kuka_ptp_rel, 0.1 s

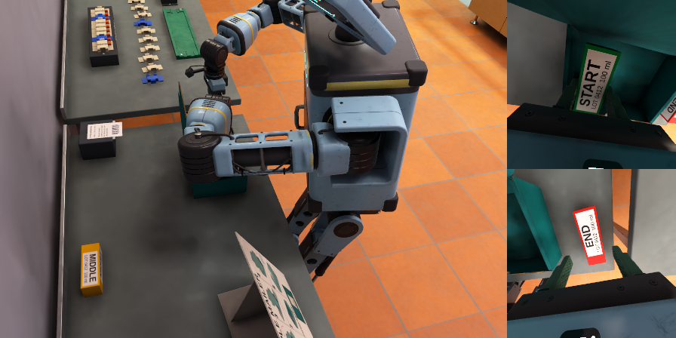R joints 76 64 -88 115 74 -78 30, 369 -317 912, -1 1 -100, 38 -92 -1, 75. L joints 90 7 -106 101 79 -75 112, 331 -30 907, -1 0 -100, 27 -96 0, 47. Torso joints 515. Base. Camera 235 967 1876, -1 -71 -71, -100 -4 6

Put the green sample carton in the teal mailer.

L: PTP_REL {A1 -1.57, A2 -0.41, A3 -0.91, A4 -1.40, A5 -1.42, A6 0.98, A7 -0.32}
L: GRIP(45.3)
